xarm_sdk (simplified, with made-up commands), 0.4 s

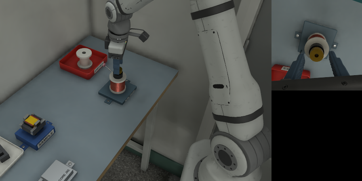R 489 -297 130, 0 0 -100, -18 98 0, 50. Base. Camera 188 480 821, 20 -69 -70, -94 -33 5
arm.set_servo_cartesian([488.6, -297.0, 130.1, 179.9, 0.0, -169.5])
arm.set_gripper_position(386)
base.move(0.0, 0.0, 0.0)

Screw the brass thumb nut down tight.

arm.set_servo_cartesian([473.8, -286.7, 185.4, 179.9, 0.0, -130.9])
arm.set_gripper_position(818)
base.move(0.1, 0.0, 0.0)
